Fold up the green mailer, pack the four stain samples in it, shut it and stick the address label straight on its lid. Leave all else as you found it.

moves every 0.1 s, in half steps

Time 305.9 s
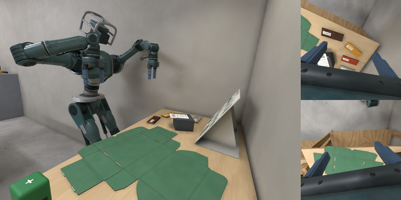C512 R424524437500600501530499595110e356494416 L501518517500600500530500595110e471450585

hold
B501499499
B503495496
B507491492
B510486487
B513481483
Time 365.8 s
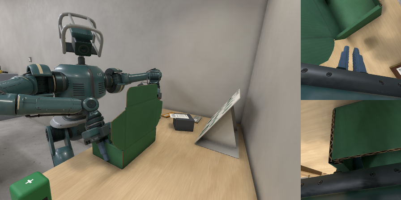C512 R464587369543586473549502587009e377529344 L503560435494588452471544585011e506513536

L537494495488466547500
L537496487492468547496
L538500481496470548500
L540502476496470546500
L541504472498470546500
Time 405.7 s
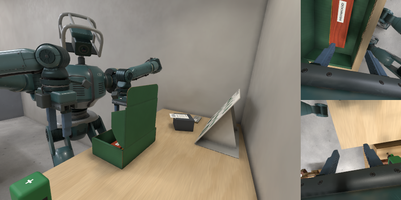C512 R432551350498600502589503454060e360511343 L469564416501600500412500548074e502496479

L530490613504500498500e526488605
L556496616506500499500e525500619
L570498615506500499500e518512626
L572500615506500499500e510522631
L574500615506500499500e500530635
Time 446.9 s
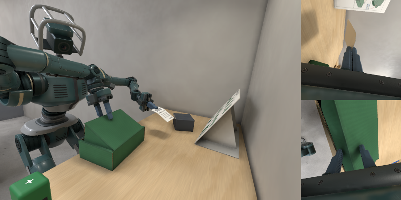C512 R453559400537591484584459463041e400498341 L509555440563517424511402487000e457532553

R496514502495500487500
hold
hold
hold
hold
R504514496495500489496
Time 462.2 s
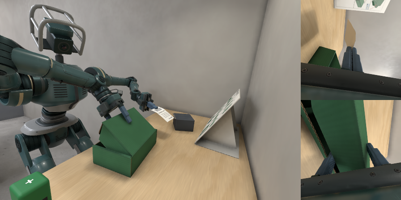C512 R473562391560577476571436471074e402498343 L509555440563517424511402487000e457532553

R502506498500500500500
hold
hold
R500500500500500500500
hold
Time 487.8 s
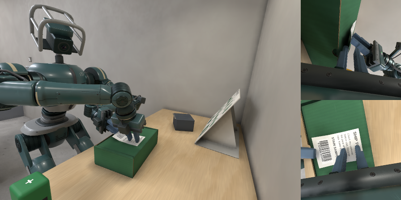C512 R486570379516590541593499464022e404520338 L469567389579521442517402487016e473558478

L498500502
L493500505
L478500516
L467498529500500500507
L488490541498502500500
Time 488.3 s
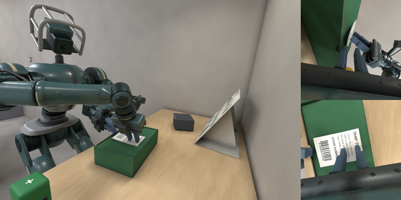C512 R486570379516590541593499464022e404520338 L464566392579521442517402487021e473559478

R498510502 L526480547498502498515
R488496501 L567472552498504496500e531460597
R472480501 L591468559496506496515e529444625
R449476511 L594472567496508498500
R434484520 L586480572498508498508
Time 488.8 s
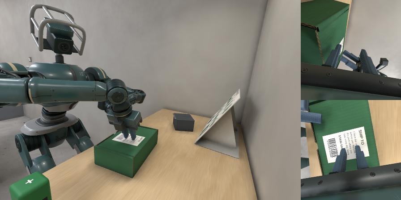C512 R480568380516590541593500464022e400518334 L480560407576518438514402489047e478549504

R444504523 L575488575500506498500
R462516521 L569494581500506500510
R481522514 L565496582500506500500
R493518505 L565498582500506498508e448456610
R500516502 L565498580500506498500
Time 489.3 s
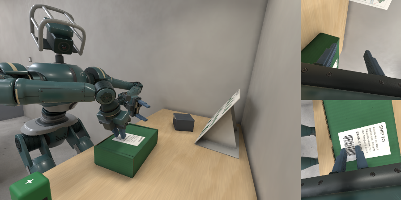C512 R472571384516590541593500464022e394518330 L499558428573517434513401489070e469538537

R502514502 L559498576500506500500
R502514502 L538500550
R500510500 L514502517502502500500
R497492494
R490468479500500502517
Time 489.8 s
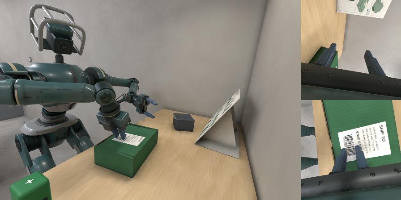C512 R471571383516590541593500464022e394518330 L507558438571518432512402488070e461534549

R476442456
R464432436500500500530 L500498500
R457434424
R455436422500498500529e442474477
R453434421
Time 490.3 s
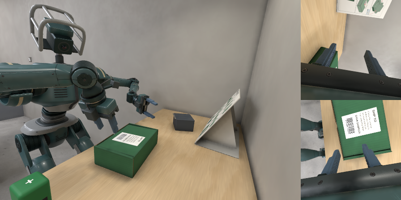C512 R462554367516590541593500464059e381513324 L507558438571518432512402488070e461534549

R457438426
R472460453
R490486483
hold
hold
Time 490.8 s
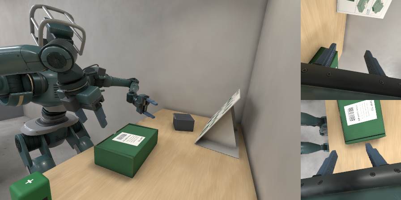C512 R456546357516590541593500465070e374510322 L507558438571518432512402488070e461534549

hold
hold
hold
hold
hold
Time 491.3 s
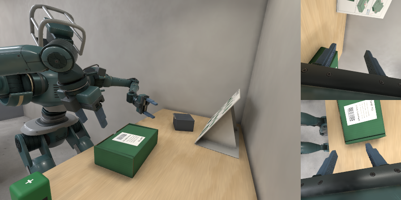C512 R456546357516590541593500464070e374510322 L507558438571518432512402488070e461534549

hold
hold
hold
hold
hold
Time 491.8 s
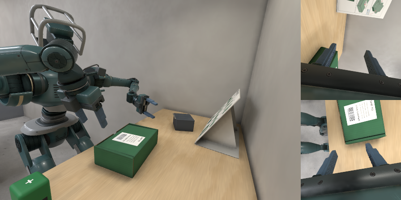C512 R456546357516590541593500464070e374510322 L507558438571518432512402488070e461534549

done
